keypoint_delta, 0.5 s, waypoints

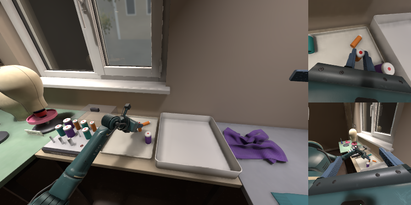R 251 63 143, -87 7 49, 48 -17 86, 110. L -89 423 469, 45 64 62, 81 0 -59, 21. Base. Camera 493, 0 50 87, 100 0 0

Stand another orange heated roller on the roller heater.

R500500500 L359402438447501538477501505 B500500500
